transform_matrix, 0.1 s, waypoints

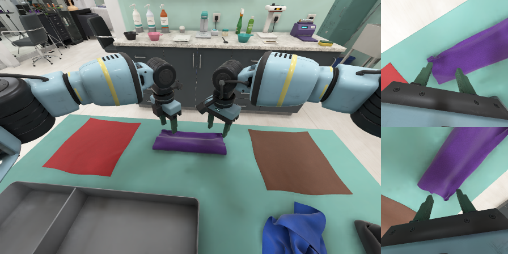R 565 -104 885, -3 0 -100, 70 71 -2, 57. L 585 85 884, -4 -1 -100, -71 -71 4, 56. Base. Head 0 46. Camera 210 0 1265, 70 0 -72, 0 -100 0
right matrix: -0.714 0.699 -0.030 0.565 0.699 0.715 0.002 -0.104 0.022 -0.019 -1.000 0.885; gripper: 0.057
left matrix: 0.707 -0.706 -0.044 0.585 -0.707 -0.708 -0.005 0.085 -0.028 0.035 -0.999 0.884; gripper: 0.056
base: 0.000 0.000 0.000
head: -0.001 0.801

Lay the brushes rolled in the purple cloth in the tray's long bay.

right matrix: -0.550 0.835 -0.018 0.556 0.835 0.550 0.004 -0.096 0.013 -0.013 -1.000 0.887; gripper: 0.063
left matrix: 0.545 -0.838 -0.032 0.575 -0.838 -0.545 -0.009 0.079 -0.010 0.032 -0.999 0.886; gripper: 0.063
head: -0.006 0.800
